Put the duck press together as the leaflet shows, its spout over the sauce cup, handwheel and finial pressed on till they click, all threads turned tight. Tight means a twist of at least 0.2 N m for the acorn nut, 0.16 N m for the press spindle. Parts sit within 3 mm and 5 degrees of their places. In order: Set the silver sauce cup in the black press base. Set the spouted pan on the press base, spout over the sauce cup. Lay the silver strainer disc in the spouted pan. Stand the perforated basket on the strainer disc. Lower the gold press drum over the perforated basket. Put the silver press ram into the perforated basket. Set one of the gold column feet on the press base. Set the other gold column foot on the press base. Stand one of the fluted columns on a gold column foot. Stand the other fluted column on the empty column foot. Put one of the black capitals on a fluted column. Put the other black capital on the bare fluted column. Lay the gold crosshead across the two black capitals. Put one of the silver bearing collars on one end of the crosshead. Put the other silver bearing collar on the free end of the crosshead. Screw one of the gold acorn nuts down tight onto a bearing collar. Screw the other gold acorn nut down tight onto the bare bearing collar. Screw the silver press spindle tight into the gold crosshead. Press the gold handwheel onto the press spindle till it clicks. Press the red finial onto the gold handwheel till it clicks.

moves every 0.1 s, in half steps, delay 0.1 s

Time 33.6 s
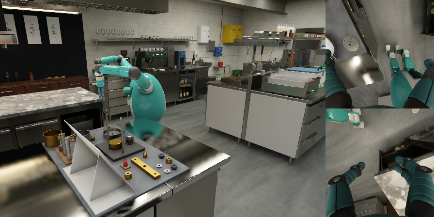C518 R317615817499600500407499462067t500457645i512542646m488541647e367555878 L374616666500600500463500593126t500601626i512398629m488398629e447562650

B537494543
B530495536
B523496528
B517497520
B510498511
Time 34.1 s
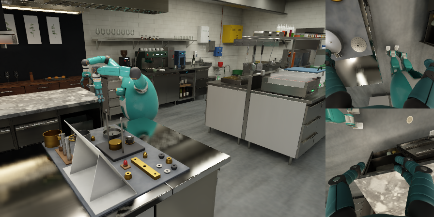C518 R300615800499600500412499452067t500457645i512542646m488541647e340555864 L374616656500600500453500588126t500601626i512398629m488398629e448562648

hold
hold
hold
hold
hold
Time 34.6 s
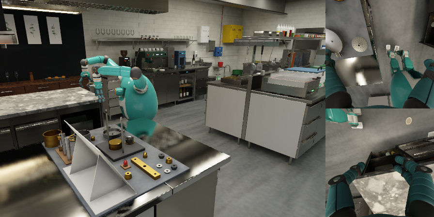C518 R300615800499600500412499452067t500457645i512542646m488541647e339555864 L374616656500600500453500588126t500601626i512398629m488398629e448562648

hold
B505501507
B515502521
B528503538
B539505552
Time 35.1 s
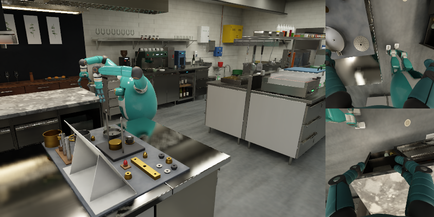C518 R295615790499600499415498447067t500457645i512542646m488541647e329555855 L377615650499600500448500585126t500601626i512398629m488398629e451562646

B547506562
B550507567
B549507566
B543506559
B535505548
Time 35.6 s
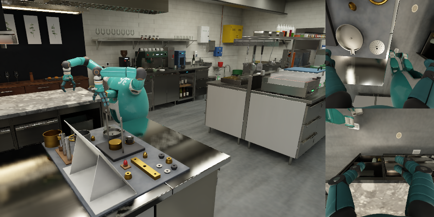C518 R274615740499600500430499428067t500457645i512542646m488541647e293555813 L387616624500600500429500571126t500601626i512398629m488398629e460562639

L503498503 B525503534
B512502517
hold
B500500500
B501500502
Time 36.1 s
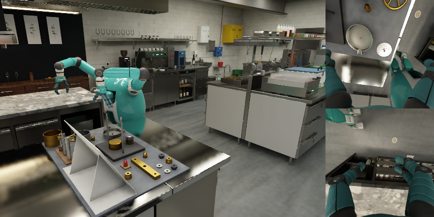C518 R272615727499600499435499424067t500457645i512542646m488541647e285555800 L392616619500600500425500566126t500601626i512398629m488398629e464562638

B503500504
B504500505
B506500507
B506500508
B506501509
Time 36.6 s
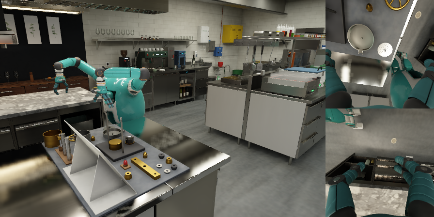C518 R271615723499600499437499423067t500457645i512542646m488541647e283555796 L393616617500600500423500564126t500601626i512398629m488398629e465562637

B507501509
B508501510
B509501511
B509501512
B509501513
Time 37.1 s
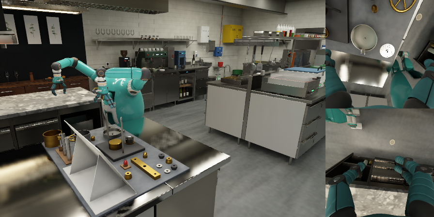C518 R269615714499600499440499420067t500457645i512542646m488541647e278555788 L396616613500600500421500561126t500601626i512398629m488398629e466562636

B510501514
B510501514
B510501514
B511501514
B511501514
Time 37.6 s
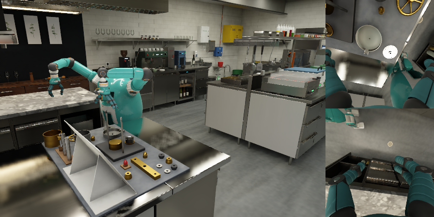C518 R268615701499600499444499417067t500457645i512542646m488541647e273555777 L400616608500600500418500557126t500601626i512398629m488398629e469562636

B511501514
B511501515
B510501515
B510501514
B510501513
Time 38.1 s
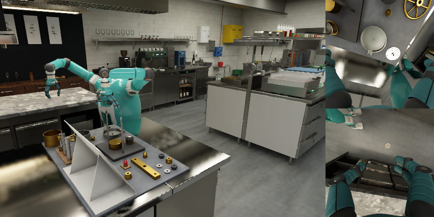C518 R268615691499600499449499414067t500457645i512542646m488541647e269555765 L404616604500600500415500552126t500601626i512398629m488398629e472562635

B510501513
B509501512
B508500511
B508500511
B508501510
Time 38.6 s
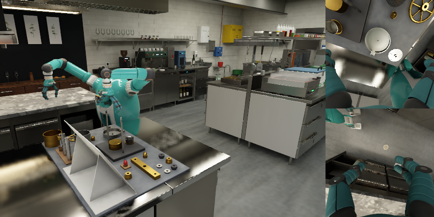C518 R267615681499600499453499412067t500457645i512542646m488541647e265555755 L408616600500600500413500548126t500601626i512398629m488398629e474562634

B507501509
B506501508
B505500507
B504500505
B503500504
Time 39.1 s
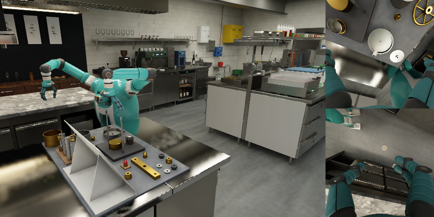C518 R267615675500600499455499411067t500457645i512542646m488541647e263555749 L410616598500600500411500546126t500601626i512398629m488398629e475562634

B502500503
hold
B500500501
hold
hold
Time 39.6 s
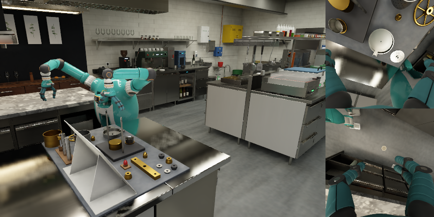C518 R268615673500600499456499410067t500457645i512542646m488541647e263555748 L411616598500600500411500545126t500601626i512398629m488398629e476562634

hold
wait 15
L499516504500494500500t500495505i500506504m500506504
L497536507500486500500t500488510i500513508m500513508
L496554509500478500500t500488510i500513508m500513508
L496568511500470500500t500488510i500512508m500512508
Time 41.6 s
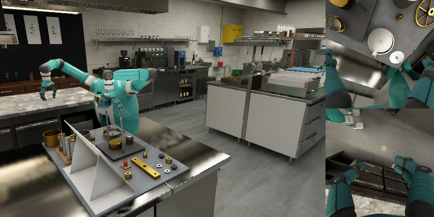C518 R268615673500600499456499410067t500457645i512542646m488541647e263555748 L410621599500600500408500539126t500595632i512406634m488406634e476564634

L497578513500466500500t500490507i500511507m500511507
L496580511500466500500t500494503i500507504m500507504
L497572507500472502500t500497502i500503502m500503502e496510493
L499560504500478502500t500494503i500504502m500504502
L498542502500488500500t500481508i500514506m500514506
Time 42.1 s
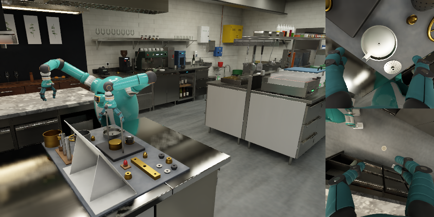C518 R268615673500600499456499410067t500457645i512542646m488541647e263555748 L410641601500600500401500511126t500584640i512417641m488417641e476568631

L500530502500496500500t500501500i500501500m500501500
L500516500t500491504i500508504m500508504
Lt500507497i500496499m500496499
L500500500t500506498i500496499m500496499
hold
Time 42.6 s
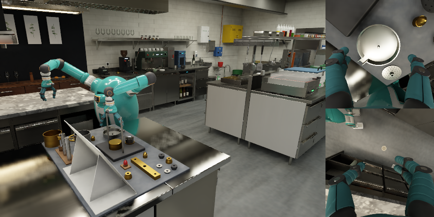C518 R268615673500600499456499410067t500457645i512542646m488541647e263555748 L409646602500600500400500508126t500578643i512422644m488422644e476569631

L500502500
L502510500t500501499i500498499m500498499
L504522499
L504534499502500498500
L504542499
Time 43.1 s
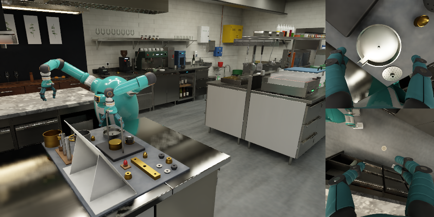C518 R268615673500600499456499410067t500457645i512542646m488541647e263555748 L410650602500600500400500508126t500582642i512419643m488419643e475570630

L502542500
L500538500
L500530500
L500522500
L500512500
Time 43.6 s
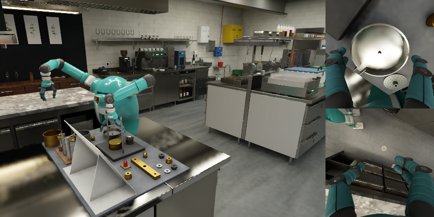C518 R268615673500600499456499410067t500457645i512542646m488541647e263555748 L410660602501600501400501508126t500582641i512419642m488419642e474573627

hold
hold
Lt500494503i500504502m500504502
Lt500494504i500505503m500505503
hold
Lt500497502i500504503m500504503
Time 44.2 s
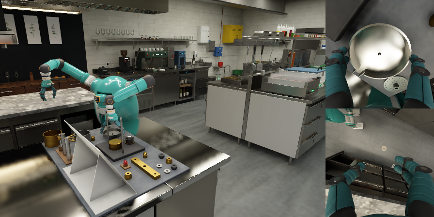C518 R268615673500600499456499410067t500457645i512542646m488541647e263555748 L410661602501600501400501508126t500577645i512422645m488422645e474574627

Lt500497501i500505502m500505502
Lt500496500i500506501m500506501
Li500507501m500507501
Lt500495502i500504502m500504502
Lt500480506i500515505m500515505
Lt500464507i500526507m500526507
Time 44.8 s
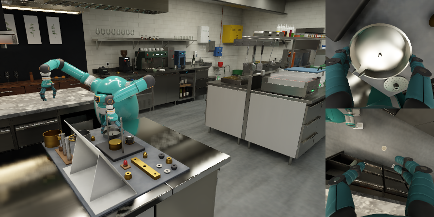C518 R268615673500600499456499410067t500457645i512542646m488541647e263555748 L410660602501600501400501508126t500573646i512428647m488428647e474574627

Lt500459506i500531506m500532506
Lt500458505i500533505m500533505
hold
Lm500532505
L500502500500502500500
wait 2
L502488500
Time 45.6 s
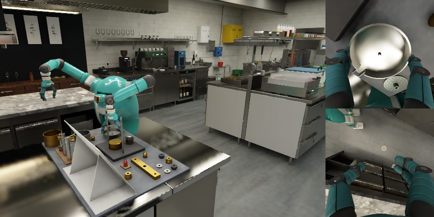C518 R268615673500600499456499410067t500457645i512542646m488541647e263555748 L410660602500600501400500508125t500572646i512429647m488429647e474574627

L503474497
L512456489500500500500
L528444479
L542436466
L552434458e528486526
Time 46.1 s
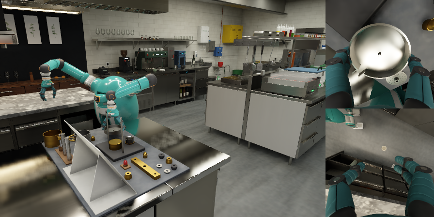C518 R268615673500600499456499410067t500457645i512542646m488541647e263555748 L417647596500600501400500508125t500572646i512429647m488430647e479571632

L557436450e524488523
L557438444e516490517
L556442440
L553444437
L548444432
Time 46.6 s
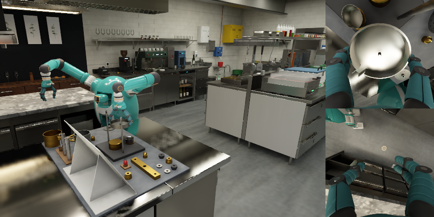C518 R268615673500600499456499410067t500457645i512542646m488541647e263555748 L431632582500600501400500508125t500572646i512429647m488430647e483569635

L543450427
L533460419
L521472411
L496496411498498500500
L473520416
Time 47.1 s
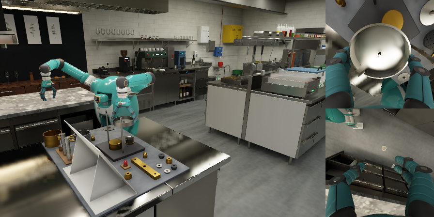C518 R268615673499600499456499410067t500457645i512542646m488541647e263555748 L439624560500600501400500508125t500572646i512429647m488430647e470570627

L454544432
L446558453
L455562473
L470556486
L487544495
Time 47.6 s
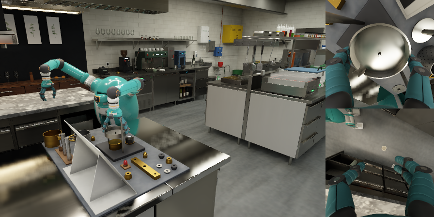C518 R268615673499600499456499410067t500457645i512542646m488541647e263555748 L428638548500600501400500507125t500572646i512430647m488430647e454578618

L494532499e495506497
L498516500e498500498
hold
L500502500
hold
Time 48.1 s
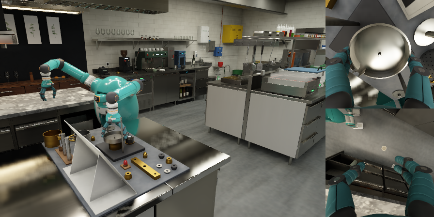C518 R268615673500600499456499410067t500457645i512542646m488541647e263555748 L427643548500600501400500507125t500572646i512430647m488430647e454579617

L502498500
L502500502
L504504501
L504506499
L502506500
L498506500
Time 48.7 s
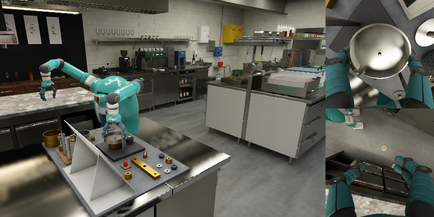C518 R268615673500600499456499410067t500457645i512542646m488541647e263555748 L428644548500600501400500507125t500572646i512429647m488430647e454580617

L498508500
L500508500
L500508500
L500506500
L500504500
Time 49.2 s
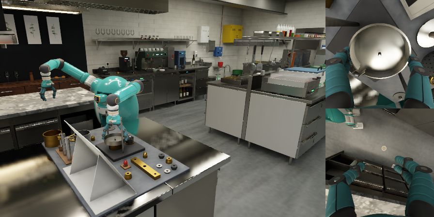C518 R268615673500600499456499410067t500457645i512542646m488541647e263555748 L428647548500600501400500507125t500572646i512430647m488430647e454581617

L500502500
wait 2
L500502502t500479505i500516504m500516504
Lt500500501i500500501m500500501
L500500500t500502500i500499500m500499500
L500500500t500502500i500498500m500498500
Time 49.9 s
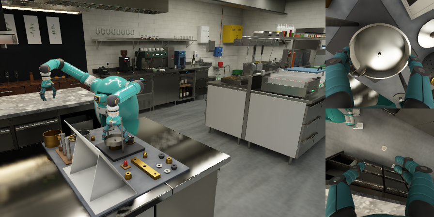C518 R268615673500600499456499410067t500457645i512542646m488541647e263555748 L428647548500600501400500507126t500576646i512426646m488426647e454581617

Lt500502499i500498499m500498499
Lt500506496i500493496m500493496
Lt500507495i500492495m500492495
Lt500506496i500494496m500494496
Lt500503498i500497498m500497498
Li500499500
hold
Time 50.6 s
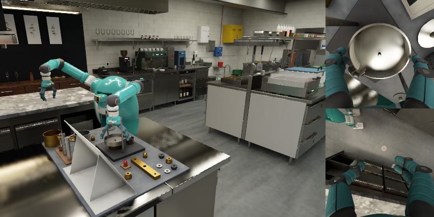C518 R268615673500600499456499410067t500457645i512542646m488541647e263555748 L428647548500600501400500507126t500583641i512418642m488419642e454581617

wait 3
L500484500t500491505i500509504m500506504
L500464500t500488505i500513504m500510504
L500444500t500489504m500511504
L500432500t500492501i500509501m500510502
L498420500i500513501m500513501
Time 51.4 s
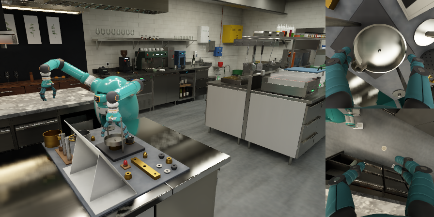C518 R268615673500600499456499410067t500457645i512542646m488541647e263555748 L428638548500600500400500507125t500572645i512430646m488428646e453577618

L497416505t500498500i500513500m500513500
L490418519t500495500i500512500m500512500
L481426533500502500500t500490500i500512500m500511500
L472442549500512500500t500490500i500512500m500512500
L467458563502522500500t500491500i500512500m500512500e532462526
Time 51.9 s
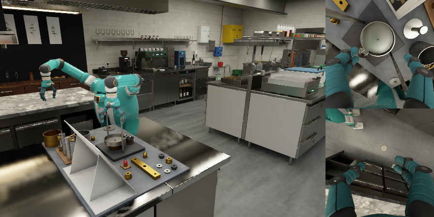C518 R268615673500600499456499410067t500457645i512542646m488541647e263555748 L424617553500600500400500509098t500562646i512448647m488446647e454568622

L466474569502530500500t500492500i500512500m500512500
L465484571500532500500t500491500i500512500m500512500
L465494573500534500500t500490500i500512500m500512500
L468504577502534500500t500490500i500512500m500512500
L470510576502534500500t500490500i500512500m500512500
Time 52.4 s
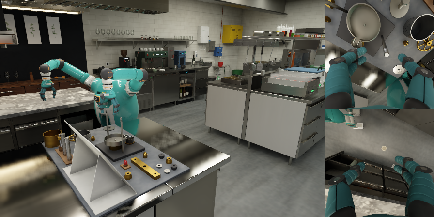C518 R268615673500600499456499410067t500457645i512542646m488541647e263555748 L415612572500600500407500537067t500549646i512466647m488464647e465562628

L472516576502534500500t500490500i500510500m500512500
L471520574502536502500t500489500i500505500m500505500
L473524574502534502500t500488500i500503500m500505500
L475528573500532500500t500488500e517494513
L477530573500532500500t500498500m500502500e512496510
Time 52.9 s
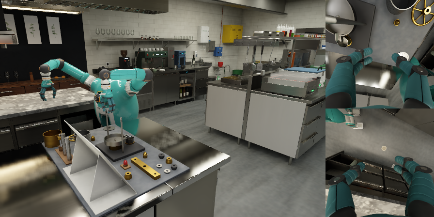C518 R268615673500600499456499410067t500457645i512542646m488541647e263555748 L407617592501600500424500565040t500533646i512476647m488476647e471562631

L479534572502532500500t500491498i500508498m500508498
L479538570502532502500t500496500i500501500m500501500
L481542570502532500500t500492498i500504499m500504499
L482542567500532500500t500485495i500509497m500509497
L482546567500530502500t500499501i500497501m500497501
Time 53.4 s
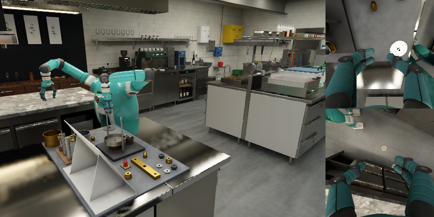C518 R268615673500600499456499410067t500457645i512542646m488541647e263555748 L401627612501600500447501585026t500523645i512480646m488481646e472563631

L484550565502528502500m500495501
L485552563502528500500t500507503i500493502e486500491
L487556560500528500500
L488558556500528500500
L491560549500526500500
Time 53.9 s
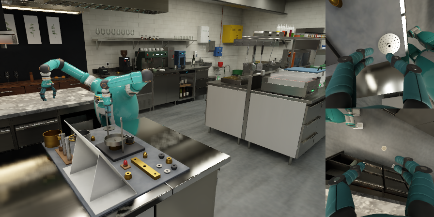C518 R268615673500600499456499410067t500457645i512542646m488541647e263555748 L397641629501600500472500596029t500523646i512478647m488478646e468565628

L495558532502516500500
L498554517
L497542507500500502500
L498528502
L500514502
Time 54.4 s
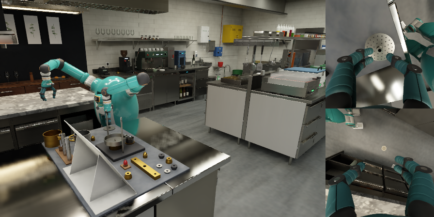C518 R268615673500600499456499410067t500457645i512542646m488541647e263555748 L396655636501600500481500598029t500524646i512477647m488477646e464570624

hold
hold
hold
L502508500
L502518500502500498500
L500524502e486504493
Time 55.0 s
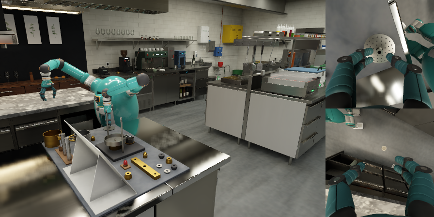C518 R268615673500600499456499410067t500457645i512542646m488541647e263555748 L396657636501600501481500598029t500524646i512477647m488477646e463571623

L498524500
L500518500
L502514500
L500508500
hold
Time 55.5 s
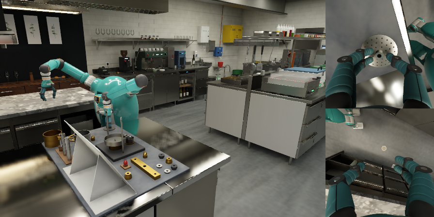C518 R268615673500600499456499410067t500457645i512542646m488541647e263555748 L396663636502600501481499598029t500524646i512478646m488477646e461572622

hold
Lt500495500i500504500m500504500
Li500505500
Lt500495500m500504500
Lt500494500i500505500m500504500
Lt500494500i500505500m500504500
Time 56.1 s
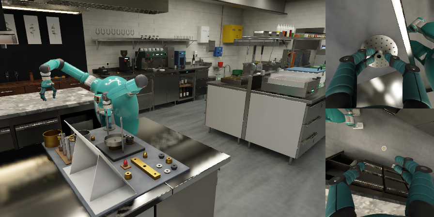C518 R268615673500600499456499410067t500457645i512542646m488541647e263555748 L396663636501600501481499598020t500519646i512482646m488482646e461572622

Lt500494500i500505500m500504500
Lt500494499i500505500m500504500
Lt500499499i500505500m500504500
Li500500499m500504500
Li500499499m500505500
Lt500496499i500503499m500501500
